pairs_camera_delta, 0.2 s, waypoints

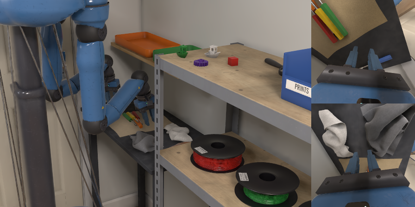R -24 81 2049, 21 86 46, -85 39 -35, 27. L -225 -9 2329, 12 90 42, -95 -1 30, 33. Base. Camera 899, 0 -93 -36

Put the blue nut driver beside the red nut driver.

R: position x=+0 y=+0 z=+0 | L: position x=-17 y=-1 z=+13 rotation rx=+0.8 ry=+8.0 rz=+4.2 | base forward=+0 left=+0 turn_left=+0.0
